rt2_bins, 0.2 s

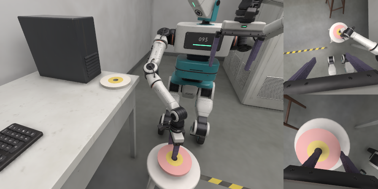R 528 -66 502, 0 0 -100, -94 -34 0, 78. L 418 98 984, 0 0 -100, 0 -100 0, 128. Camera 1083 -83 1191, -82 -25 -52, -30 96 1

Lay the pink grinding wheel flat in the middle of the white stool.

0 128 128 128 128 128 128 121 128 128 128 128 128 128 0
